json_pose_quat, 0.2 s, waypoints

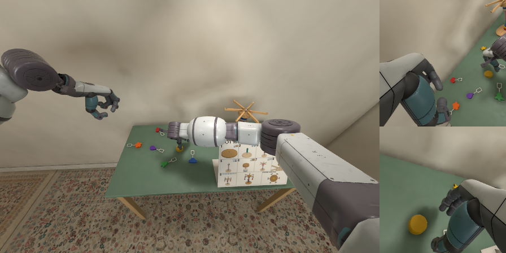R 726 15 96, -4 2 -100, 86 -51 -4, 65, tips 21 15 153, 34 101 155, 9 100 155. L 619 332 446, 1 1 -100, -92 39 0, 8, tips 24 -38 133, 26 -78 135, 9 -54 92. Base. Head -2 43. Camera 161 -3 788, 73 -3 -69, -4 -100 0
{"right": {"position": [0.726, 0.015, 0.096], "rotation": [0.016, -0.868, -0.496, 0.013], "gripper": 0.065, "thumb": [0.021, 0.015, 0.153], "index": [0.034, 0.101, 0.155], "middle": [0.009, 0.100, 0.155]}, "left": {"position": [0.619, 0.332, 0.446], "rotation": [0.005, -0.552, 0.834, 0.002], "gripper": 0.008, "thumb": [0.024, -0.038, 0.133], "index": [0.026, -0.078, 0.135], "middle": [0.009, -0.054, 0.092]}, "base": [0.000, 0.000, 0.000], "head": [-0.042, 0.756]}

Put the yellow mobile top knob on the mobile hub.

{"right": {"position": [0.732, 0.027, 0.076], "rotation": [0.001, -0.866, -0.500, -0.003], "index": [0.034, 0.100, 0.155], "middle": [0.009, 0.100, 0.154]}, "left": {"position": [0.618, 0.331, 0.446], "rotation": [0.005, -0.552, 0.834, 0.001], "gripper": 0.007, "middle": [0.009, -0.054, 0.093]}}
